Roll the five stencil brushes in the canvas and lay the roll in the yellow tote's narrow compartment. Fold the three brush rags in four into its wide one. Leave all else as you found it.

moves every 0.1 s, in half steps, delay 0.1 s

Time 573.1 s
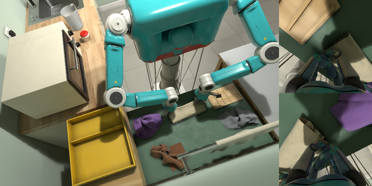C561 R513749348500600500464500593000t500496620i483500578m500509622r511500601e448666337 L561748365500600501536501407000t500500615i482500577m500488623r511500598e626665379

hold
Lt500496497
hold
hold
hold
Lt500497498
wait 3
Lt500497499
Rt500506495
hold
Rt500506496 Lt500497497
Lt500498498
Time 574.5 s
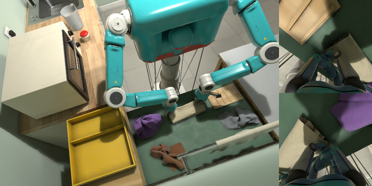C561 R513749348500600500464500593000t500496620i483500578m500508622r511500601e448666337 L561748365500600501536501407000t500499616i482500577m500488623r511500598e626665379

hold
Rt500506497
hold
Rt500506495
Rt500505496 Lt500497497
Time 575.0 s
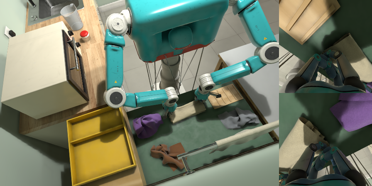C561 R513749348500600500464500593000t500496621i483500578m500509622r511500601e448666337 L561748365500600501536501407000t500499615i482500577m500488623r511500598e626665379

hold
Rt500506496
Lt500496497
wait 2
Lt500497498
hold
Lt500497499
Rt500507495
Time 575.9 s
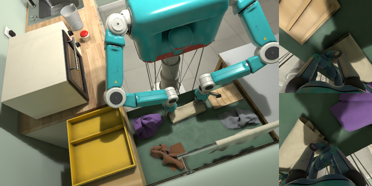C561 R513749348500600500464500593000t500496620i483500578m500508622r511500601e448666337 L561748365500600501536501407000t500499615i482500577m500488623r511500598e626665379

Lt500498499
hold
Lt500497498
Lt500498498
Rt500506496 Lt500501500m500496500
Lt500506502
hold
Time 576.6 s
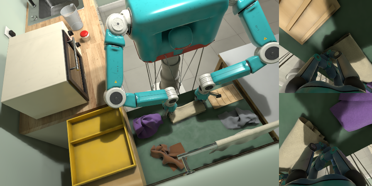C561 R513749348500600500464500593000t500496620i483500578m500509622r511500601e448666337 L561748365500600501536501407000t500500615i482500577m500487623r511500598e626665379

Rt500506497 Lt500506502m500496500
Lt500506502m500496500
Rt500507495 Lt500506501
Rt500506496 Lt500506501m500496499
Rt500505496 Lt500506501
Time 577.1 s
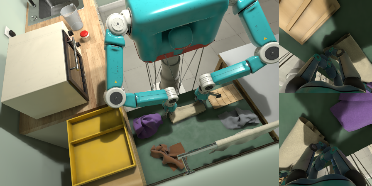C561 R513749348500600500464500593000t500496620i483500578m500509622r511500601e448666337 L561748365500600501536501407014t500509618i482500577m500482623r511500598e626665379

Rt500506496 Lt500506501m500496500
Lm500495501
Lt500503500m500494501
Lt500501499m500494500
Lt500500499m500495500
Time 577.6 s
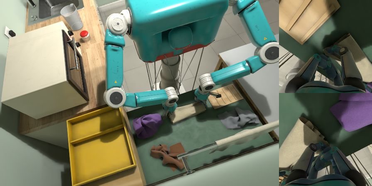C561 R513749348500600500464500593000t500496620i483500578m500509622r511500601e448666337 L561748365500600501536501407027t500516619i482500577m500476623r511500598e626665379

Lt500499499m500495501
Lt500498499m500497501
Rt500489502m500506500 Lt500498498
Lm500499500
Lt500498499
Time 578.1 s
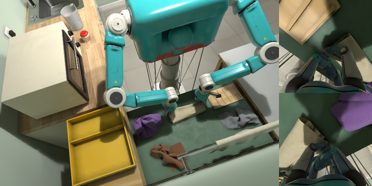C561 R513749348500600500464500593003t500493621i483500578m500509622r511500601e448666337 L561748365500600501536501407030t500514617i482500577m500471623r511500598e626665379

Rt500492501m500506500 Lt500499499
Rt500495500m500506500
Rt500497499m500507500 Lt500500501
Rt500500498m500508501 Lt500501501
Rt500502498m500509501
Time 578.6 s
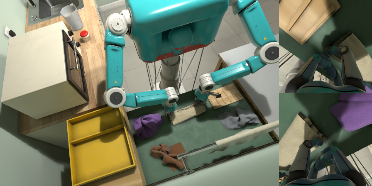C561 R513749348500600500464500593023t500482622i483500578m500519622r511500601e448666337 L561748365500600501536501407030t500513617i482500577m500470623r511500598e626665379

Rt500503497m500509501
Rt500503498m500508501 Lt500499499
hold
Rm500503500 Lt500499499
Lt500499499
